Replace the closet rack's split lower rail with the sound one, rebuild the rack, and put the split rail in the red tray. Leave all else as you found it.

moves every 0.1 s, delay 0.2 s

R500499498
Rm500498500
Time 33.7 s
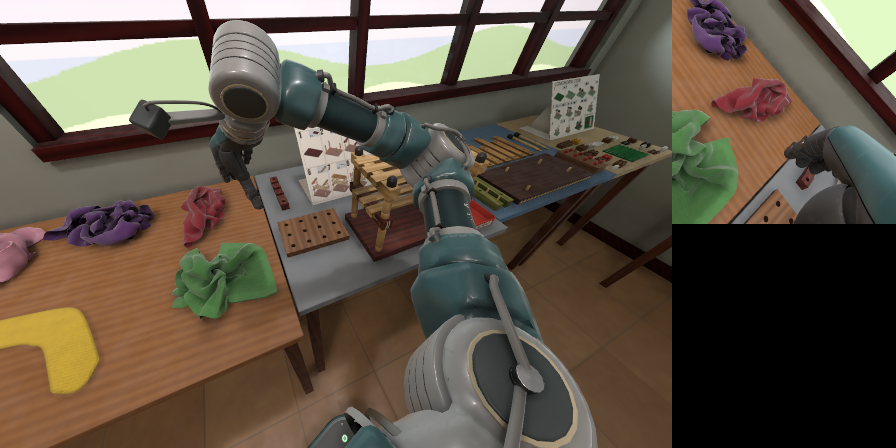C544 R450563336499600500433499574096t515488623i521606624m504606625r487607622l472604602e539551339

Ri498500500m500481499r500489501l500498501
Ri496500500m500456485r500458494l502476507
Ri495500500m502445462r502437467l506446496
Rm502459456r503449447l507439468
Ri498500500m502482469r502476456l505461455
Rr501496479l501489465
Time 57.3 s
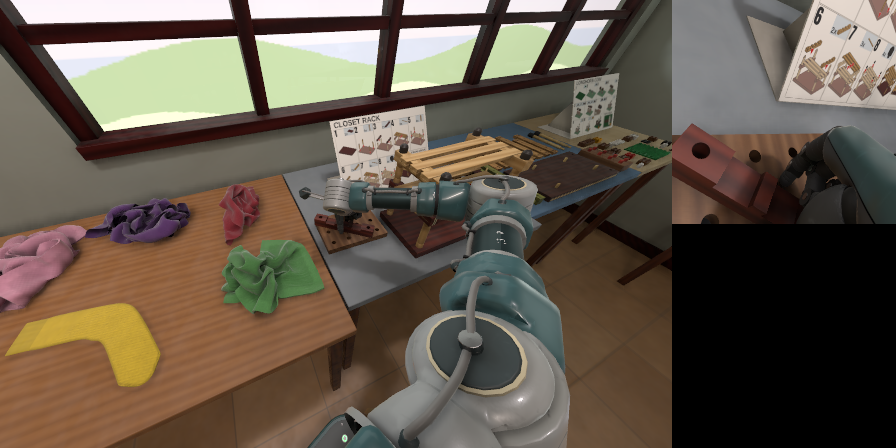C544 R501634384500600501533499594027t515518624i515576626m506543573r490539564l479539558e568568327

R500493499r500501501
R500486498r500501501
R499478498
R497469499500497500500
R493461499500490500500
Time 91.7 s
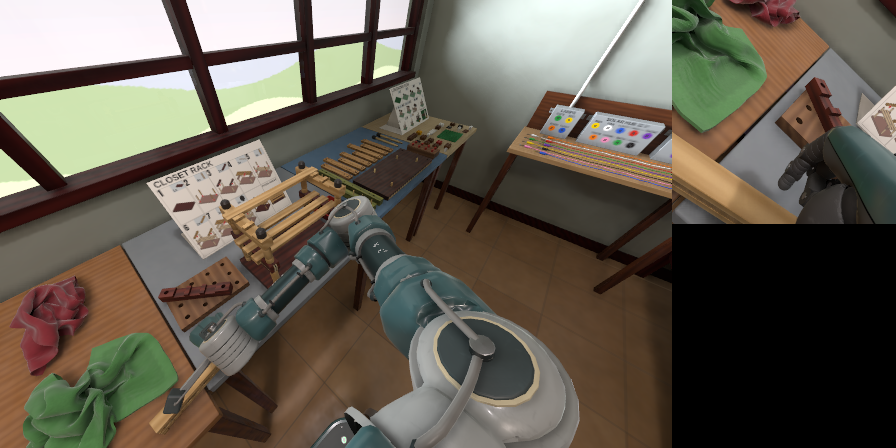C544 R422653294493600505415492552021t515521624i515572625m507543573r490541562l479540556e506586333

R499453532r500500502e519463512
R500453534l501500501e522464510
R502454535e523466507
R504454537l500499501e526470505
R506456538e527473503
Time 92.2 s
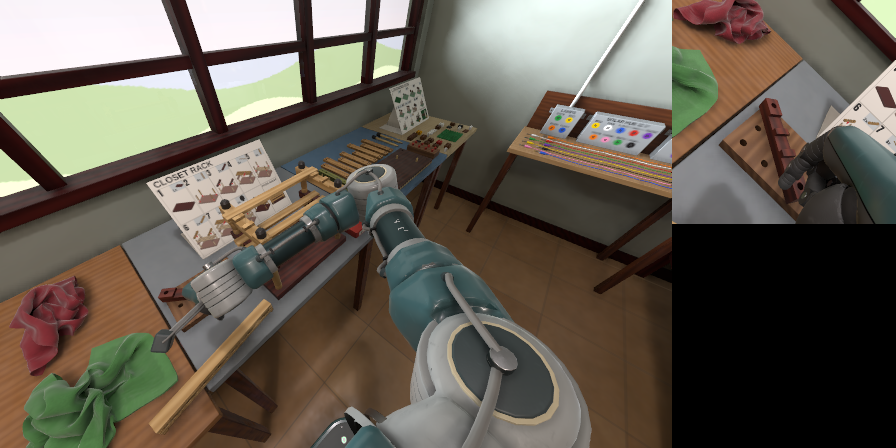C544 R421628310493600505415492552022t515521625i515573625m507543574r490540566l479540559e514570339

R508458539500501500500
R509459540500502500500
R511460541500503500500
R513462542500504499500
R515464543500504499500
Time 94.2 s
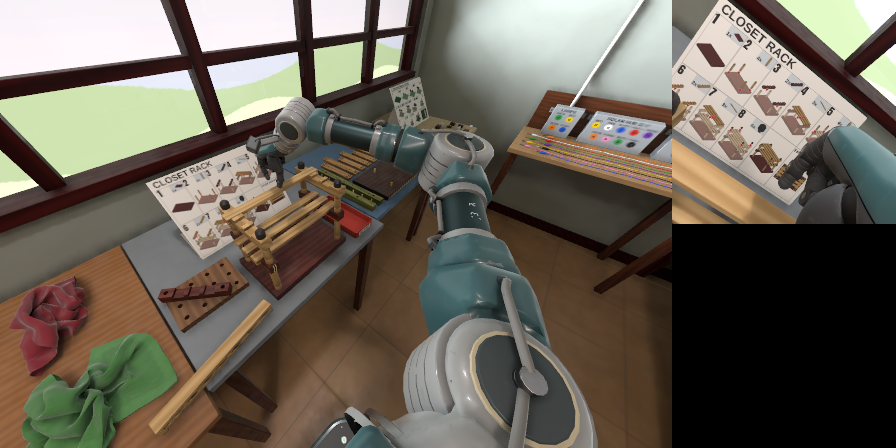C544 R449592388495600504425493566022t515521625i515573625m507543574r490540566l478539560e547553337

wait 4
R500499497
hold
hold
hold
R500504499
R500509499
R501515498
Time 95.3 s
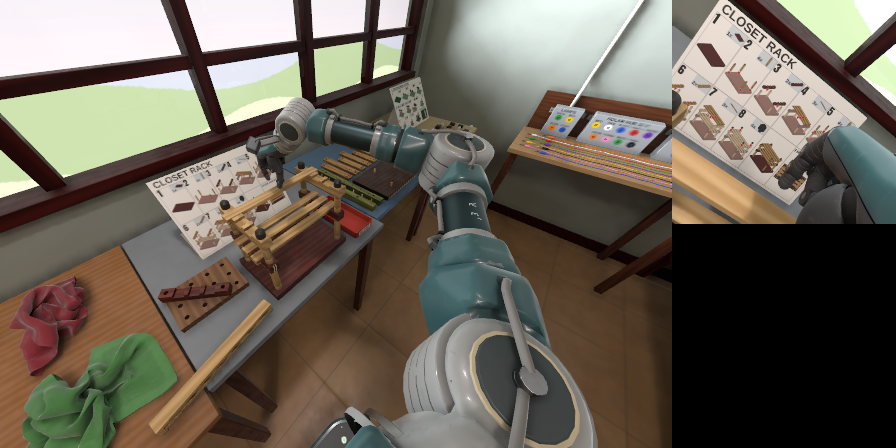C544 R449592387495600504425493566022t515521625i515573625m507543574r490540566l478539560e547553337

R501517498
R501515498
R500511498
R500505498501500500500
hold
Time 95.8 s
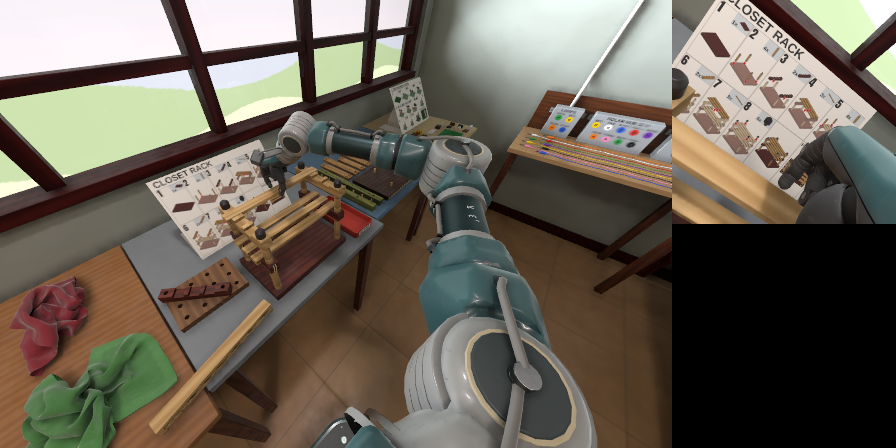C544 R450599387495600504425493566022t515521625i515573625m507543574r490540566l478539560e547555337

hold
hold
Rt500506500i499497501
hold
Rt500506500i500496500
Rt500506500i500498500
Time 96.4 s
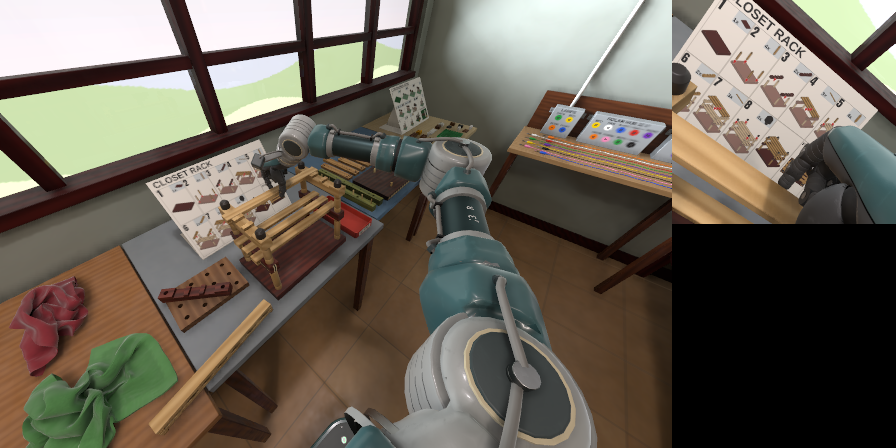C544 R450601387495600505425493566019t515524625i515572626m507543574r490540566l478539560e548556337

Rt500505500
Rt500501499i500497499
Rt500505498i501490498m500500499r500500499l501500499
Rt501511496i502485496m500500497r500500497l501500497
Rt501515496i502484496
Rm500500497r500500497l501500497
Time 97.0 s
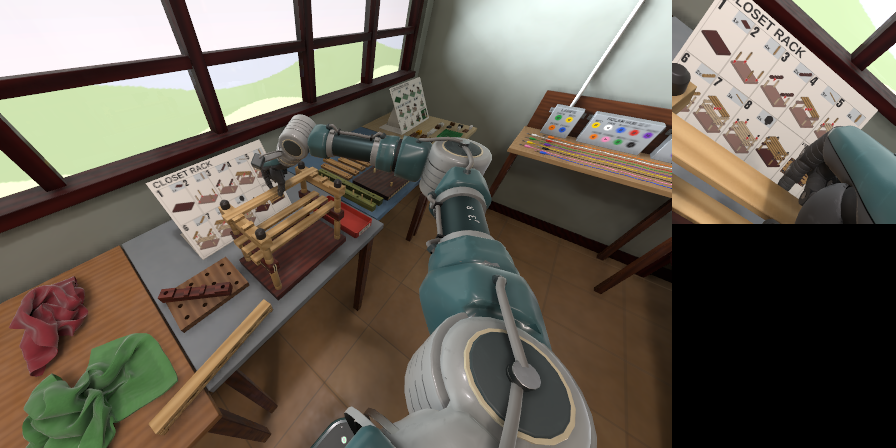C544 R450601387495600505425493566013t515528624i515569625m507543573r490540566l479539559e548556337

Rm500500497r500500497l501501497
Rm500500497
Rm500500497r500500497l500500498
Rm500500497r500500497l500500498
hold
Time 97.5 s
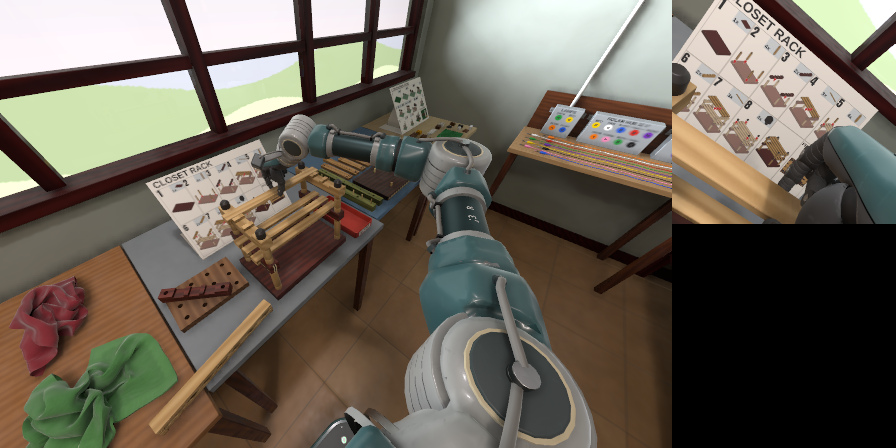C544 R450601387495600505425493566012t515529624i515569625m507543569r490540561l479540555e548556337

Rm500500497r500501497l500501498
R500496499
R500492499
R499484498m500501498r499501499l500501499
R499477497e498490500
R498471494
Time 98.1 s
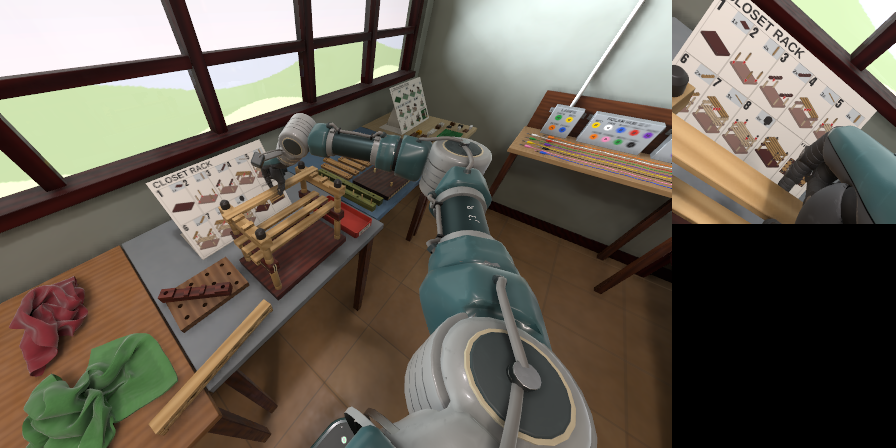C544 R450599388495600505425493566012t515529624i515569625m507543564r490541557l479540552e547555337

R496470488m500501500r500502499l500501500
R491474478
R484481465500500499500
R479487455
R476493449
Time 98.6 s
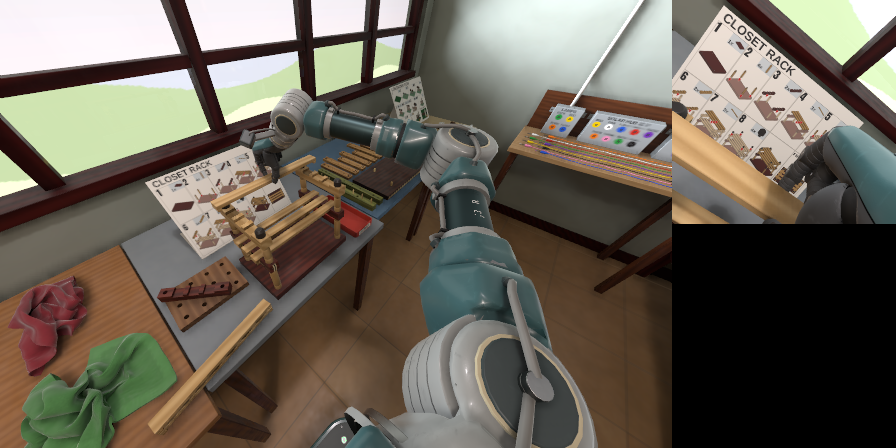C544 R449587385495600505425493566013t515529624i515569625m507545563r490543556l478542551e547550337

R475495448500499500500
R475496448500498500500e483492503
R475496448500498500500
R475497447500497500500
R475497447499496500500
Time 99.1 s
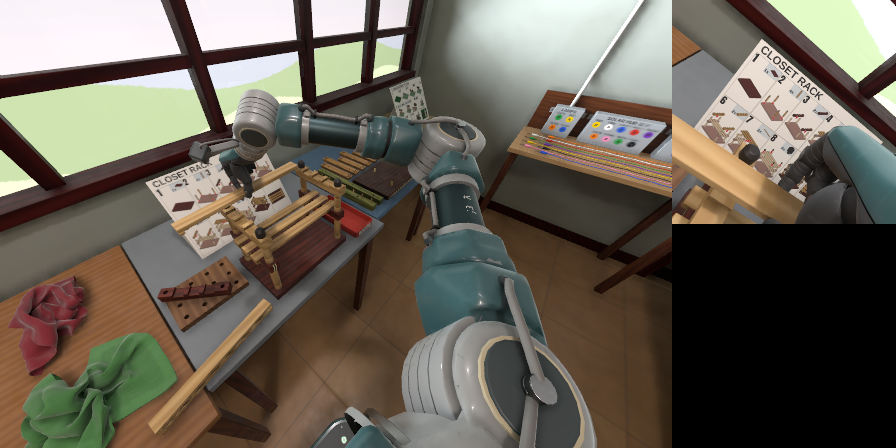C544 R436583360495600505424493565013t515529624i515569625m507545563r490543556l478542551e540547338

R475497447499496500500
R475497447500497500500e468491501
R475498447500497500500e465489499
R477501448500496500500e465493498
R479507448500496500500e464498497
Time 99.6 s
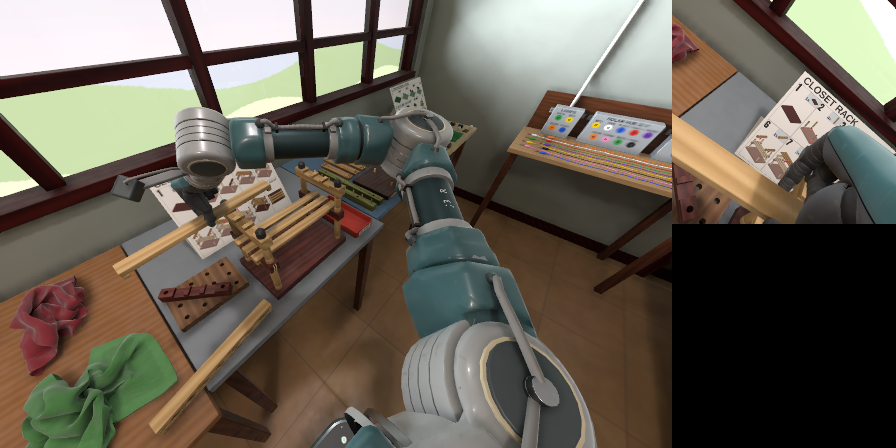C544 R424582334495600505421493561013t515529624i515569625m507545563r490543556l478542551e526544339

R482516449500496500500e464502496
R486526452500497500500e467506496
R492536458500497500500
R498543466499497500500
R503549474
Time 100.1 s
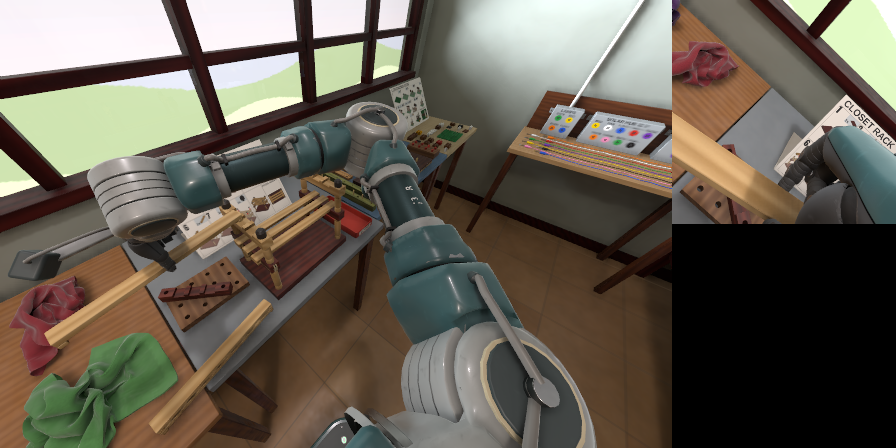C544 R414588309495600505417493556013t515529624i515569625m507545563r490543556l478542551e508543338

R508552481e492529500
R511554486e496529501
R512555489
R512555491
R513554491e503535498
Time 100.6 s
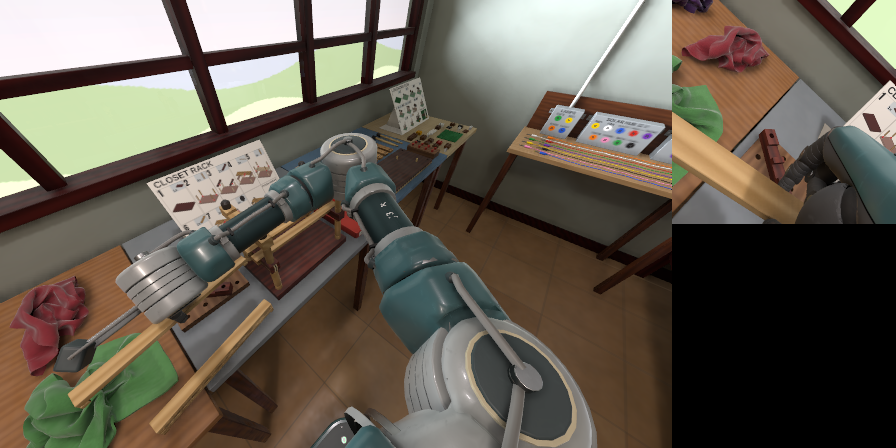C544 R415610297495600504416493554013t515529624i515569625m507545563r490543556l478542551e501556337

R512551491e502530497
R510546492e502528496
R507537495e502523496
R504527497e502517497
R502516498e501509498
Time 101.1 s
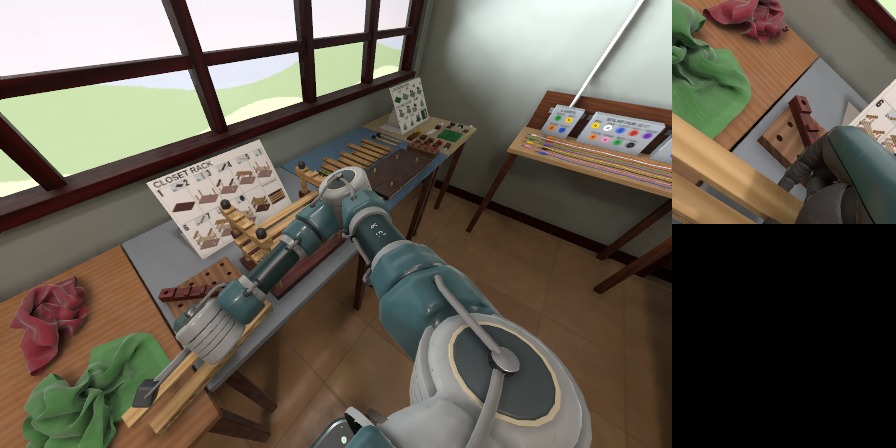C544 R421639293494600504416493553013t515529624i515569625m507545563r490543556l478542551e502572336

hold
R500501499
hold
hold
hold
hold
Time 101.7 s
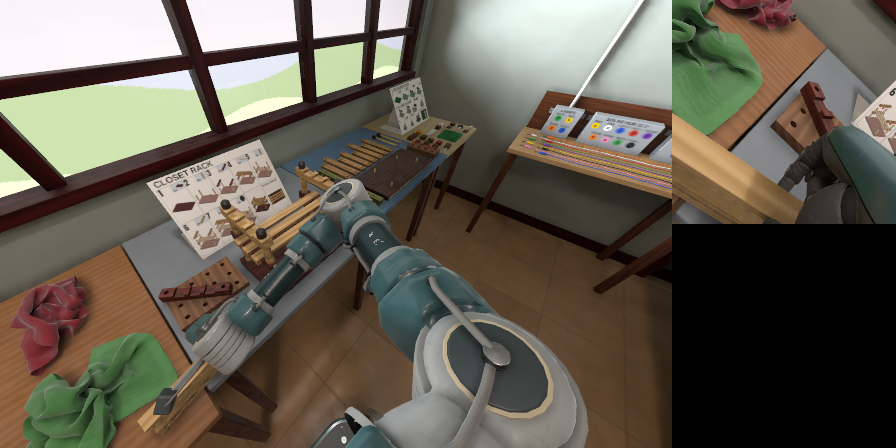C544 R422647293494600504416493553013t515529624i515569625m507545563r490543556l478542551e502577335

R498503499
R497506500500500499500
R497509499
R499510499
R500510498
R500508499
R500506498
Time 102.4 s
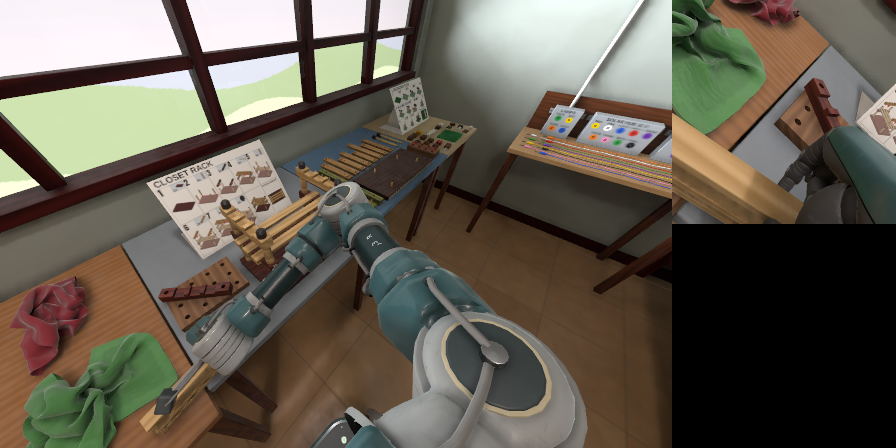C544 R422651293495600504416494553013t515529624i515569625m507545563r490543556l478542551e501579334

R500505499
R500503499
hold
R500500499
hold
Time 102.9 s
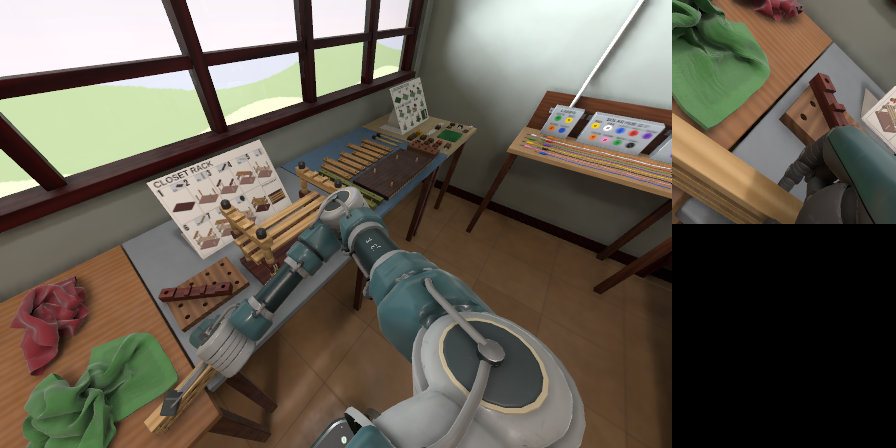C544 R422654293495600504416494553013t515529624i515569625m507545563r490543556l478542551e501581334

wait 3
R500501499
hold
hold
R500501499t501511497i502489497
R499501499t500504499i500496499
Rt500499500i500501500
Rt500499500i500502500
Rt500499500i500502500
Rt500498500i500502500
Rt500493500i500505500m500499502r500499501l500499501
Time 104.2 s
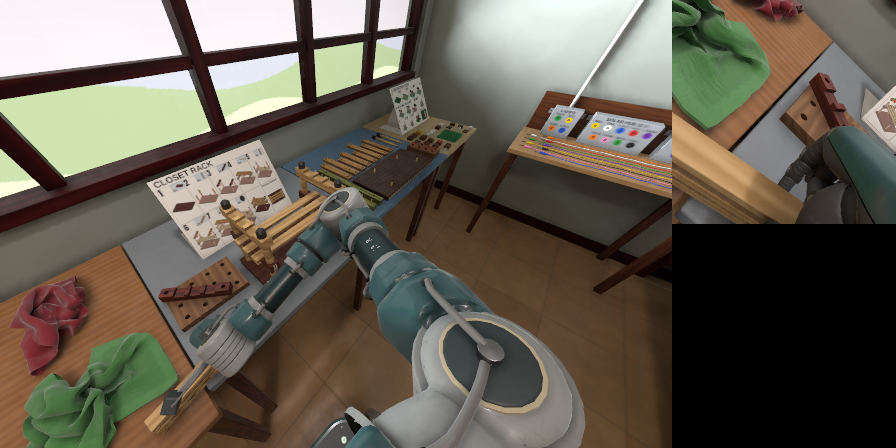C544 R421654293495600504416494553016t515527624i515570625m507545563r490543556l478542551e501581334

Rt500490500i500507500m500499505r500499502l500500503
Ri500505500m500498507r500498506l500499504
Rm499499507r500499504l501498506
Rm499500506r500499507
Rr500499505l500500502
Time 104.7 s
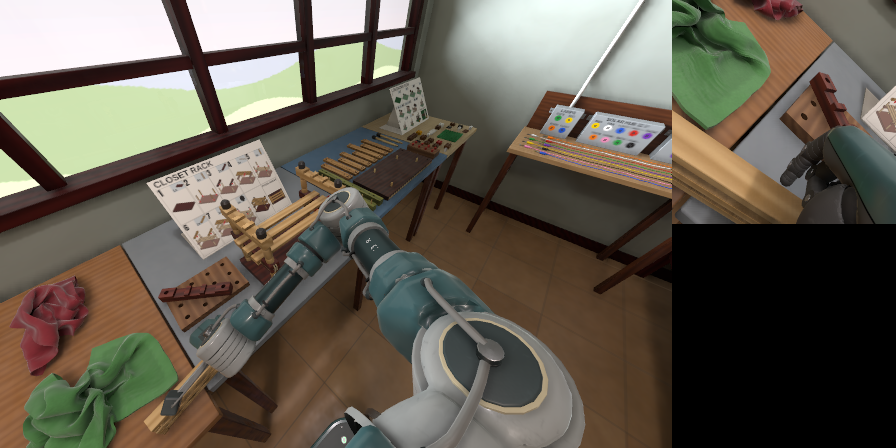C544 R421655293495600504416494553027t514518624i515577625m507544568r490542558l478541554e501581334

Rr500499503l500500502
Rm500500501r500500502
R499499500r500500501
hold
R499498500
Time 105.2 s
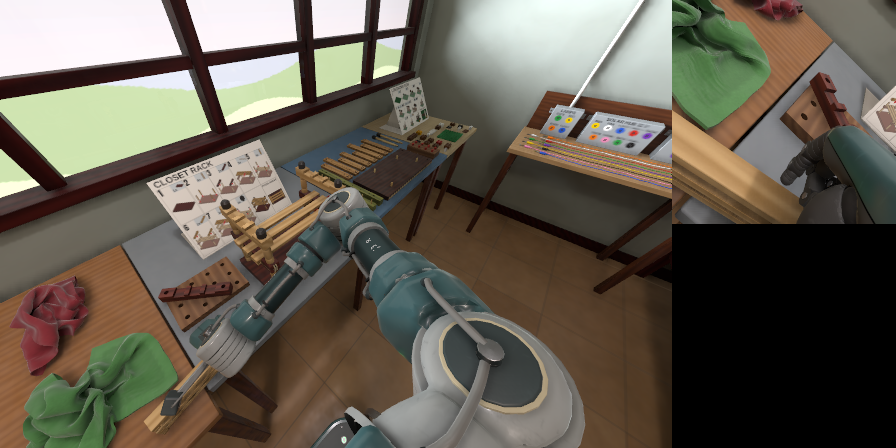C544 R421655293495600504416494553029t514516624i515578625m506543574r490540566l478540559e501581334

R500495499
R500489499e499491502
R500481499e500486504
R500473500500501500500e500483504
R500463504500507500500e500480505
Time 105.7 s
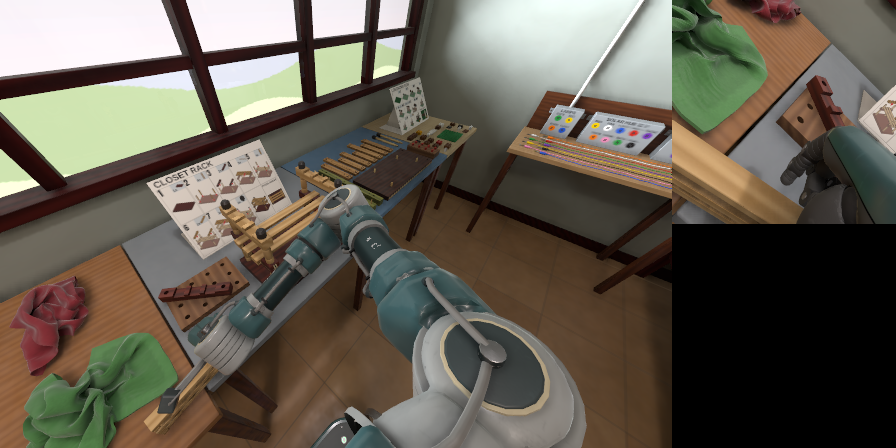C544 R421652294495600504416494553029t514516624i515578625m506543574r490540566l478540559e501580334

R501457508500513499500
R501456511500517499500
R501459512500519499500
R501463513500519499500e494481501
R502465514500519499500
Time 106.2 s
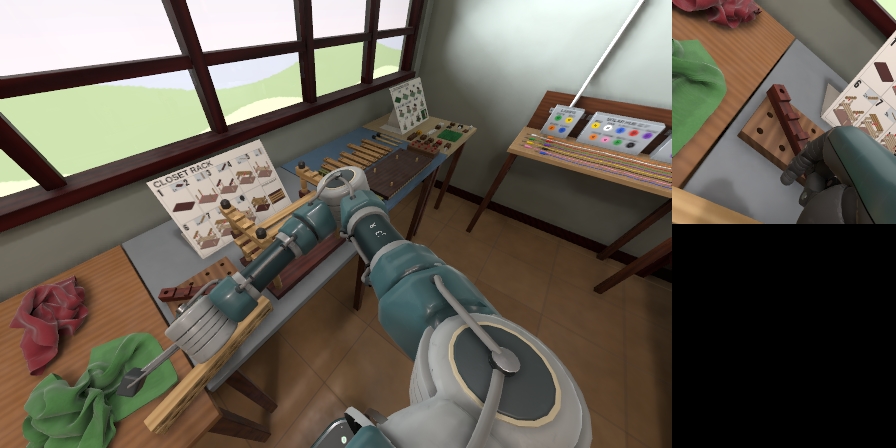C544 R421634297496600504425494566029t514516624i515578625m506543574r490540566l478540559e500570336

R502468515500519499500
R502470516500520499500
R502472516500520499500
R503473517500519499500e496485499
R504474518500519499500
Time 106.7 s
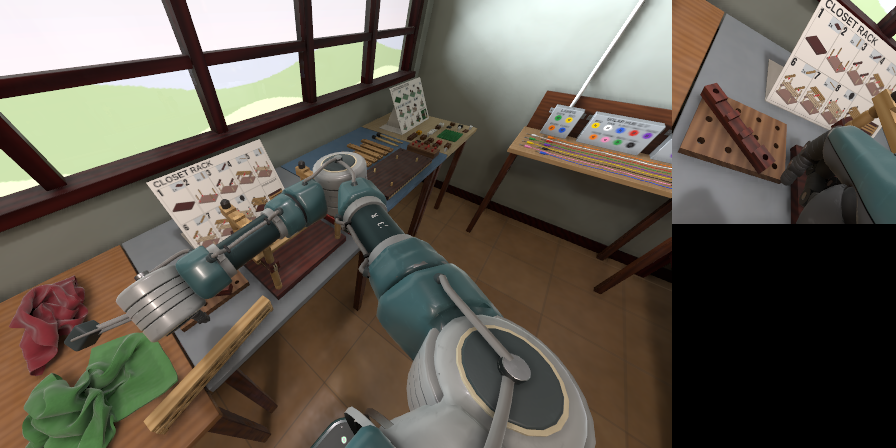C544 R423615305498600504454496589029t514516624i515578625m506543574r490540566l478540559e498562336

R504475518500519500500
R504477519500519500500e500458498
R504477520499519499500e501445496
R504476521500520499500e501450494
R505479520499519499500e501465493
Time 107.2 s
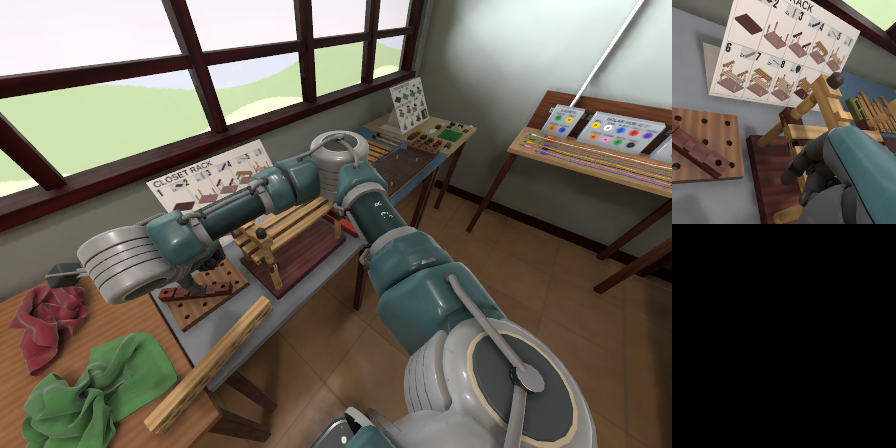C544 R425604314499600503482497598029t514516624i515578625m506543574r490540566l478540559e497552336

R505480522500519500500e502466492
R505480523500519500500e503467491
R506480525500520500500e502469490
R506481526499520500500e502472490
R507483529499519500500e502477491
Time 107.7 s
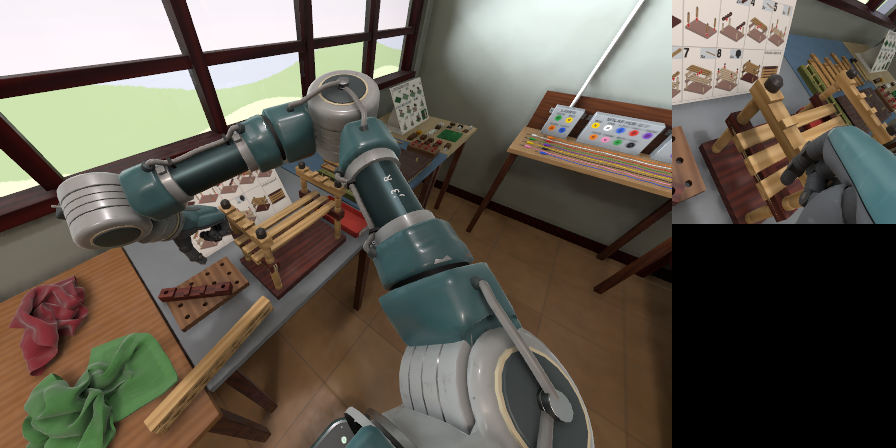C544 R427592327500600502520498598029t514516624i515578625m506543574r490540566l478540559e498531332

R508487531500519500500e502488495
R509493535500519500500
R510500537500519500500
R509510535500517500500
R508518528500514500500
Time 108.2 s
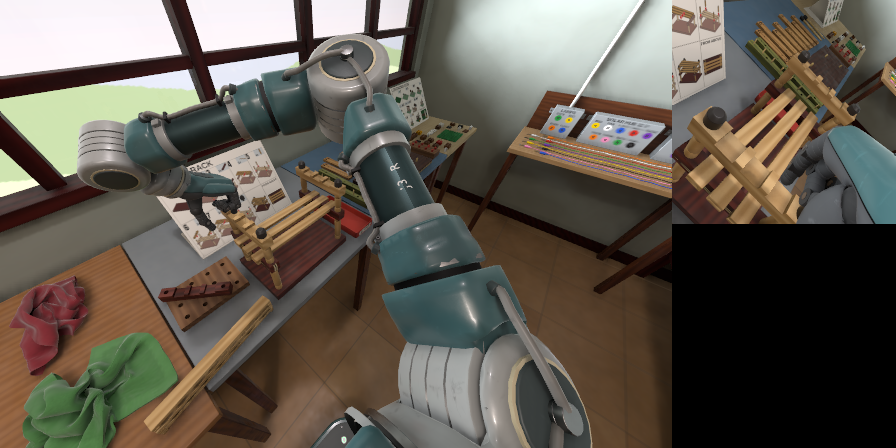C544 R431586344500600500552500586029t514516624i515578625m506543574r490540566l478540559e499522329

R505520517500509500500
R503516508500505500500
R501509501
hold
R500500499
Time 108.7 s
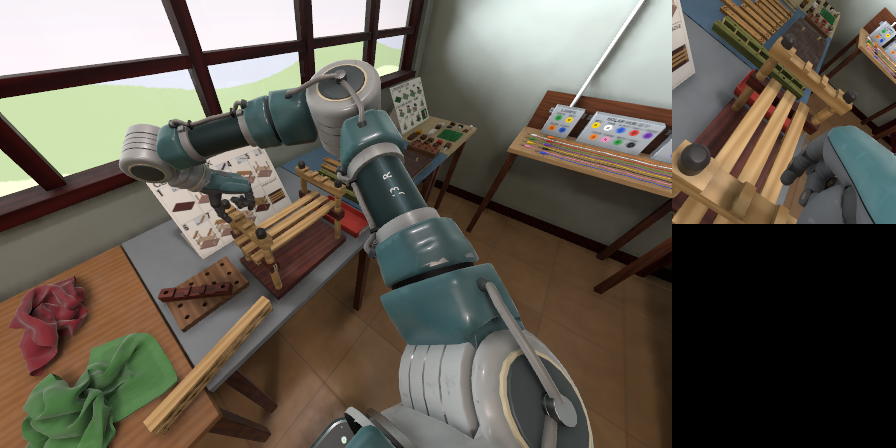C544 R434594354500600499566501575029t514516624i515578625m506543574r490540566l478540559e499528331

hold
hold
R500505498501500500500t501502500i501498500
R500511498t501507499i501494499m500500499r500500499l501500499
R500517497501500500500t500502500i500499500m500500501r499500500l501499500e496506501
R499520498501500501500t500506499i500494499m500500499r500500499
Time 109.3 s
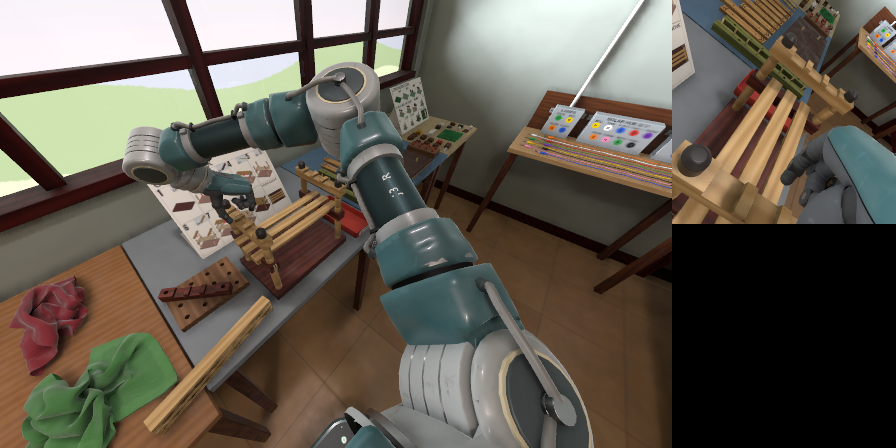C544 R434595355500600500566500575029t515517624i515577625m506543574r490540566l478540559e499529332

R499517498t500498501i500501501m500500501r500500501
R500513498501500500500
R500506498501500500500
Rt500499500
R500499498
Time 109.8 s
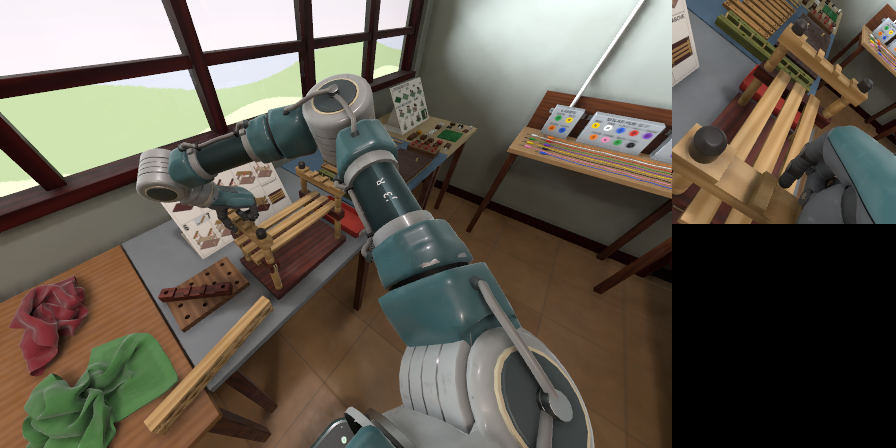C544 R434603355499600502566499575024t515520625i515575625m506543574r490540566l479539559e498533332

hold
hold
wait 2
R500498498
hold
hold
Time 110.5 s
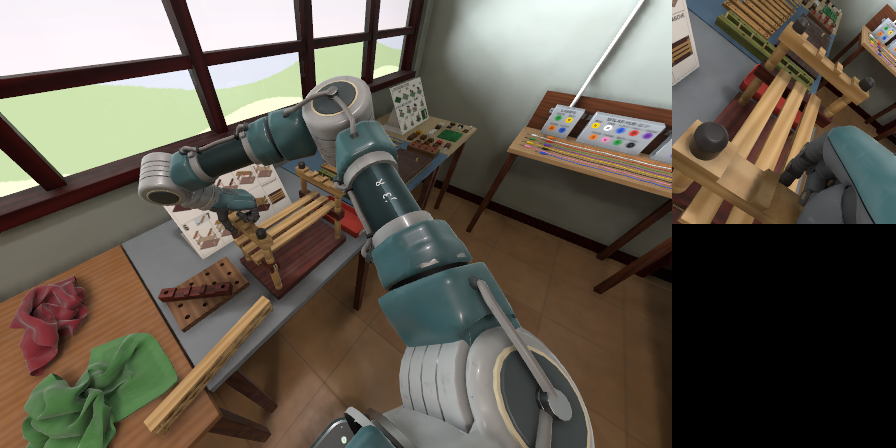C544 R434604355499600502566499575025t515519625i515575626m506543574r490540566l479539559e497533332

hold
Rt500504500i500497500
Rt500506500i500494500
hold
Rt500505500i500494500
Rt500505500i500494500
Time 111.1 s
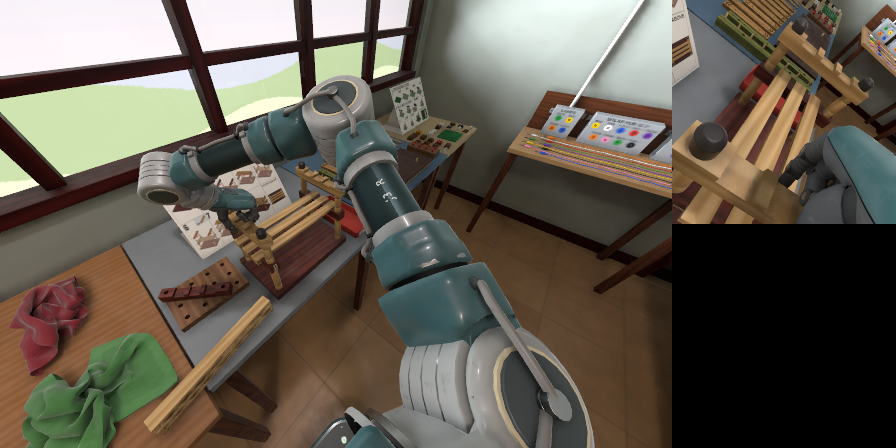C544 R434604355499600502566499575021t515522625i516573626m506543574r490540566l479539559e497533332

Rt500505500i500494500
Rt500502499i500496499
Rt501508498i501491497m500500498r500500498l500501499
Rt501513496i502486496m500500497r500500497l500500497
Rt501515496i501486496m500500497l501500497
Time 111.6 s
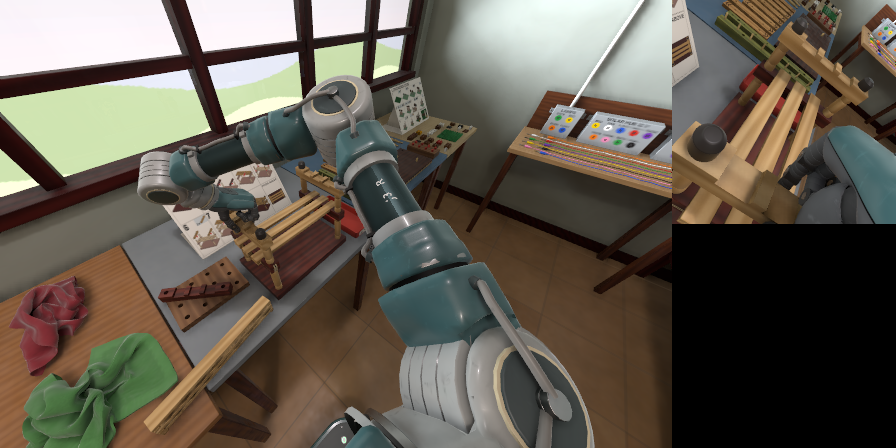C544 R434604355499600502566499575015t515526625i515568626m506543574r490540566l479539559e497533332

Rt501515496i501486496m500500497r500500497l501500497
Rm500500497r500500497
Rm500500497r500500497l500500498
Rm500500497r500500497l500500498
hold
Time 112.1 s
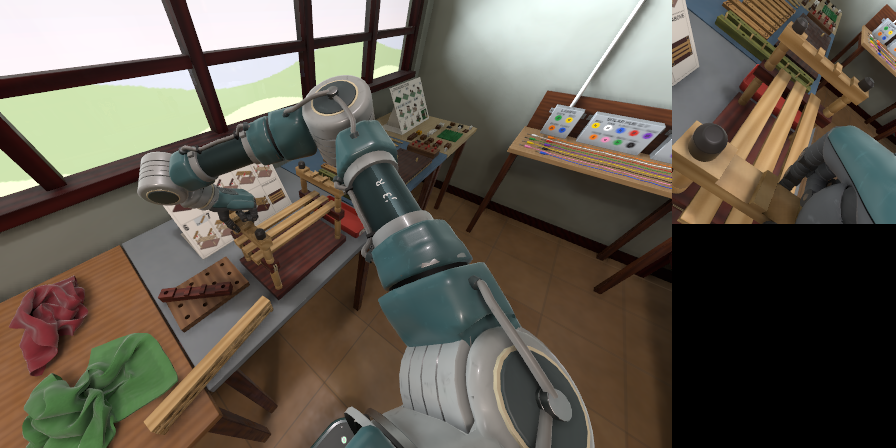C544 R434604354499600502566499575013t515527624i515567625m506543570r490540562l479539555e497533332

Rm500500497r500501497l500501498
hold
Rm500500497l500501498
R500498499m500501498r500501498l500501499
R500495499
R500491499
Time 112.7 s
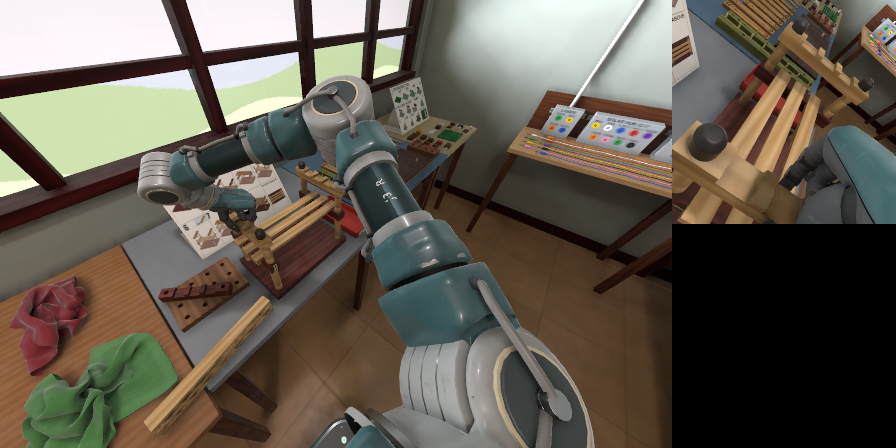C544 R434604354499600502566499575013t515527624i515567625m506543565r490541558l479540552e497533332

R500489498m500501499r499502499l500501499
R500488498
R500487498
R500486499
R500490499
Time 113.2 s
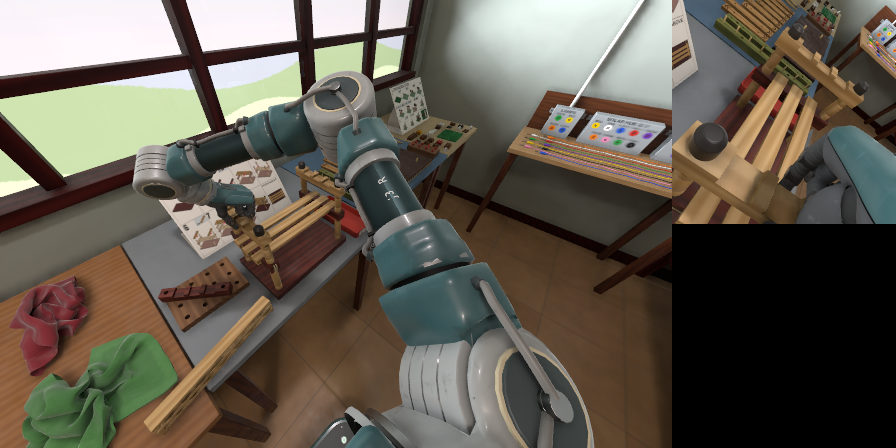C544 R434601355499600502566499575014t515527624i515567625m506545563r490542556l478542551e498531332

hold
hold
hold
R496499493500498500500
R491499487500495500500e493498497
R485501479500491500500e489497495
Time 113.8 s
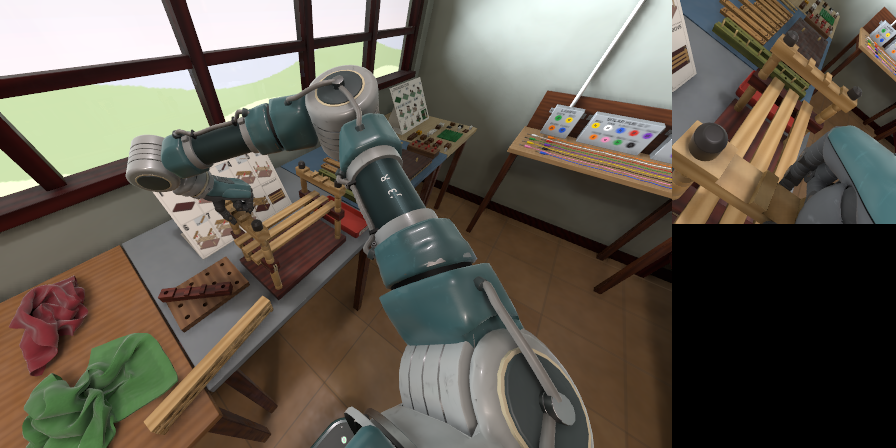C544 R434597355499600502566499575014t515527624i515567625m506545563r490543556l478542551e499530332

R482504475500487500500e488498495
R480509472500484500500
R480512472500482500500t500514496
R481516473500481500500
R483518475500481501500
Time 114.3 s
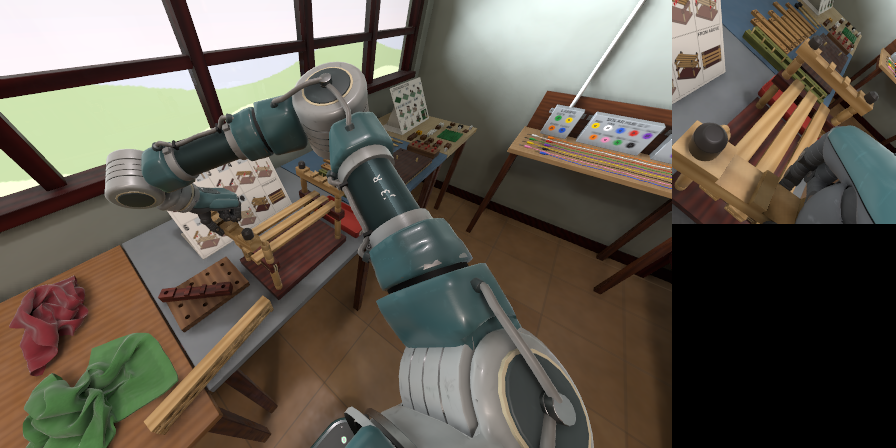C544 R427599346499600502553499585014t515527624i515567625m506545563r490543556l478542551e494529330

R485520478500481501500
R487521480500481501500e493507499
R489522481500481500500e494506499
R490522482500481500500
R491523483499481500500
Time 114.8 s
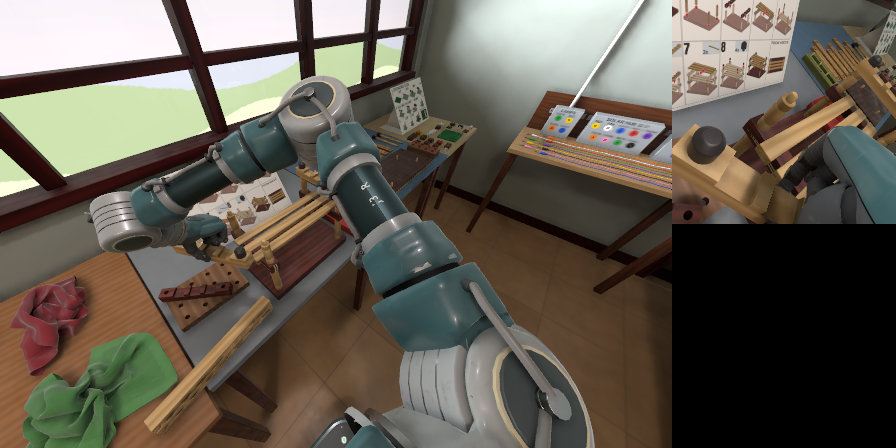C544 R419607335498600501525499597014t514527624i515567625m506545563r490543556l478542551e490533329

R491524484499481500500
R492525485500481500500
R493526485500481501500
R494526485500481501500e498512502
R495527486499481500500e497512501
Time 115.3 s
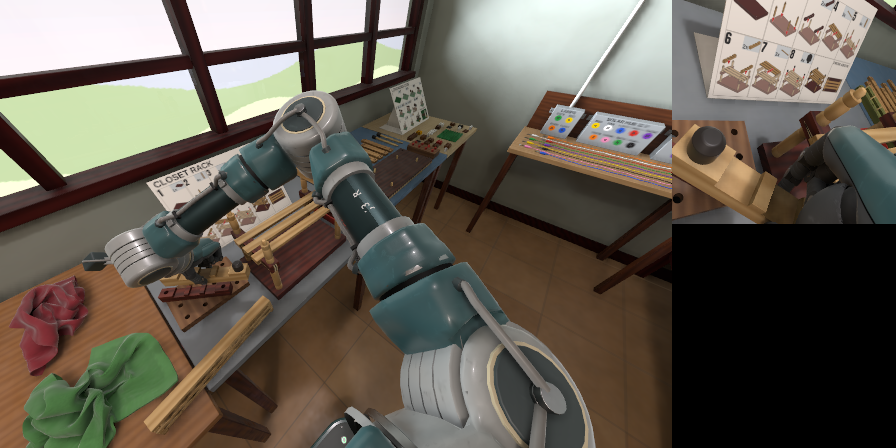C544 R414621326499600500488500599014t514527624i515567625m506545563r490543556l478542551e487538329

R495529486500481500500e498515502
R496531485500481500500e498517502
R498533485500481500500e498519502
R498535486499481500500e499521502
R499536487499483501500e503531504
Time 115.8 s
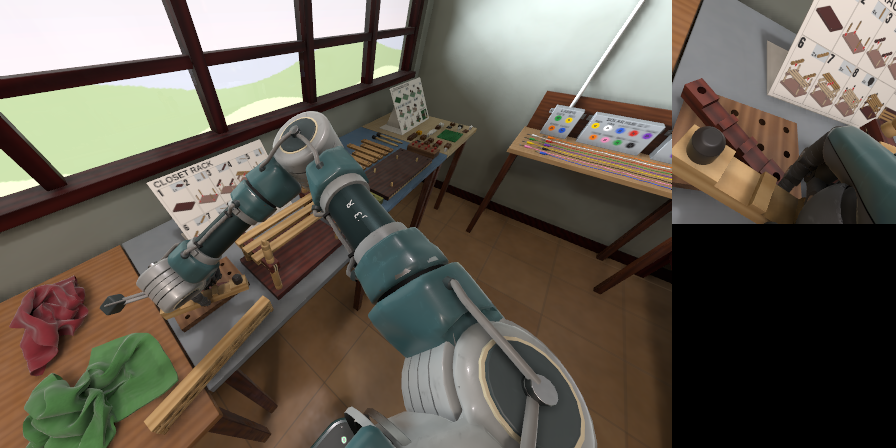C544 R411636320499600500456500590014t514527624i515567625m506545563r490543556l478542551e486545330

R500534489500486501500e505533505
R501528493500492501500
R500520496500497500500
R500510498
hold
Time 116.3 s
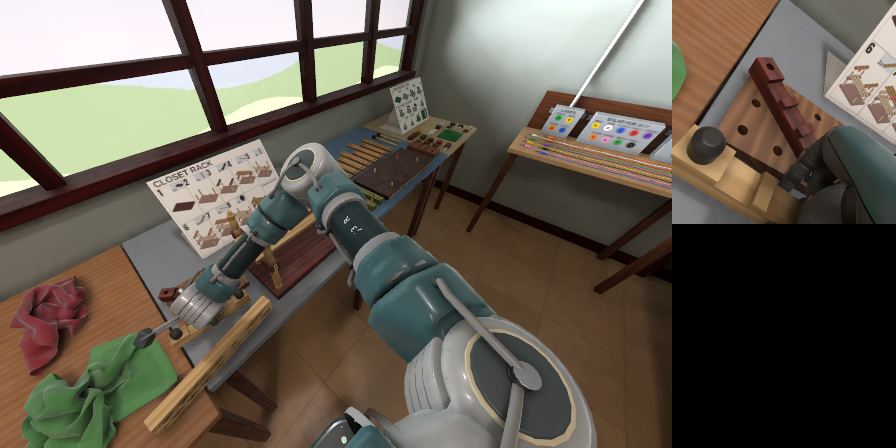C544 R410653314500600499434501575014t514527624i515567625m506545563r490543556l478542551e487558331

hold
hold
hold
R500500499
R500502500501501501500
R500503501
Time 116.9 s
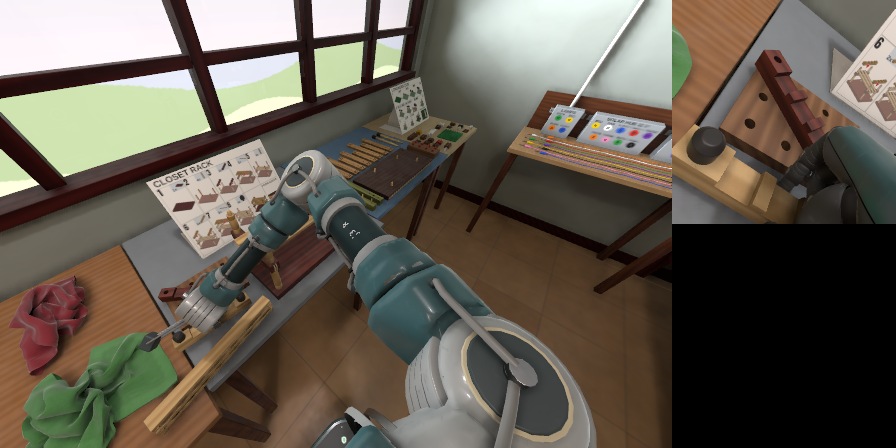C544 R410656314500600499434501575014t514527624i515567625m506545563r490543556l478542551e486560331

R500503501502501501500
R499503501
R500504500501502501500
R500504500
R500505499
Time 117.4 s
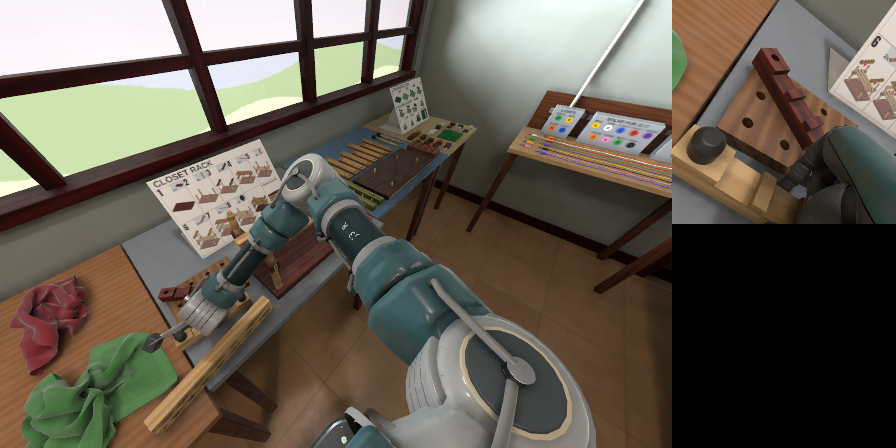C544 R410657315499600501435499576014t514527624i515567625m506545563r490543556l478542551e486562331

R500505499e502510500
R500504498e505513501
R500503499e505512501
R500502499
R500503499
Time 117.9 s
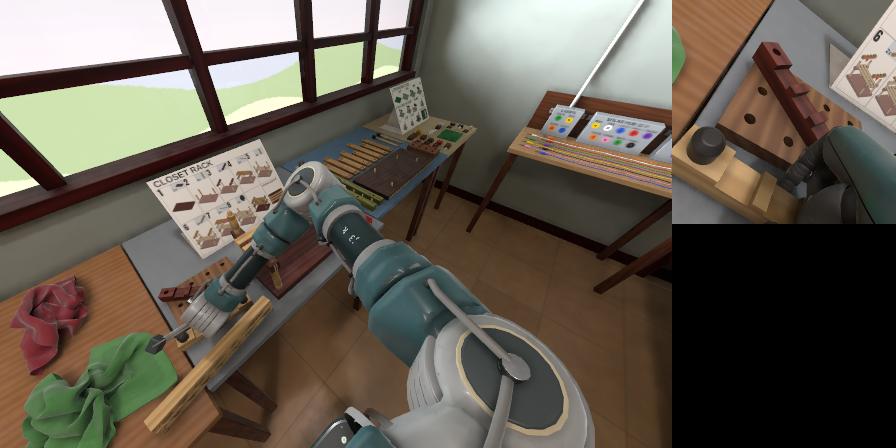C544 R410660315498600501436498577014t514527624i515567625m506545563r490543556l478542551e487566331

R500503498
R500503498
R500502499
R500503499
R500504499
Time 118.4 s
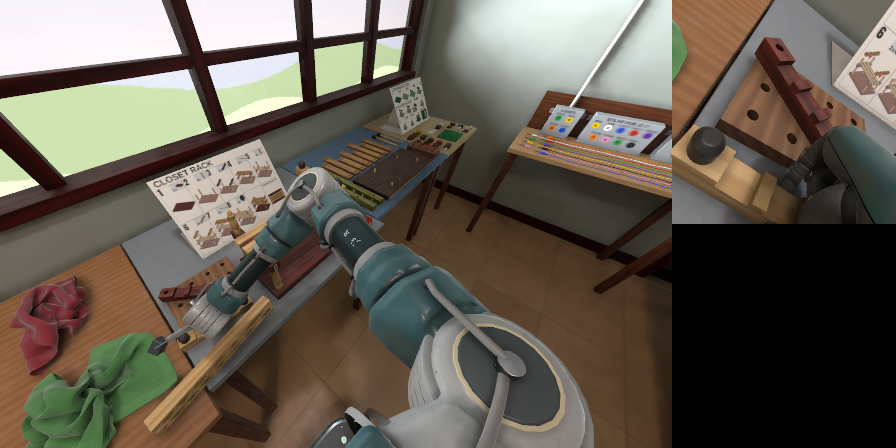C544 R410662315498600501436498577014t514527624i515567625m506545563r490543556l478542551e487568331

R500499499
hold
hold
hold
hold
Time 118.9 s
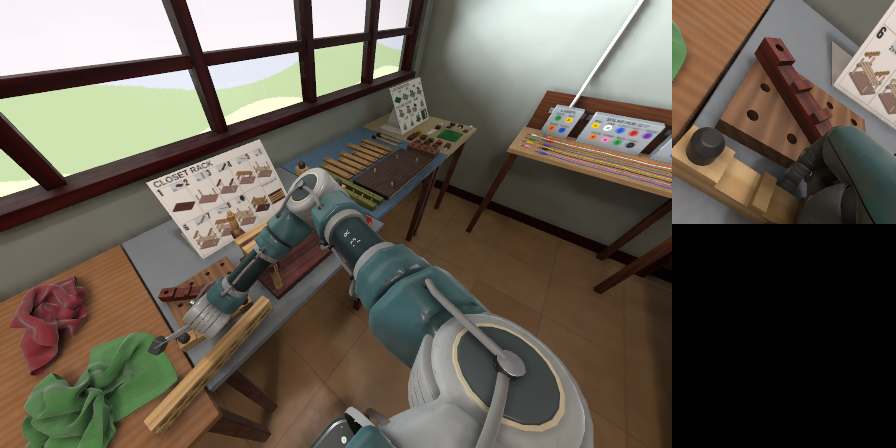C544 R410662316498600501436498577014t514527624i515566625m506545563r490543556l478542551e488568331

hold
Rt501508498i501492498
Rt500501500i500499500
Rt500499500i500501500
Rt500499500i500502500
Rt500498500i500502500
Rt500498500i500502500
Rt500497500i500503500
Rm500499504r500499504l500499503
Rt501499500m500499506
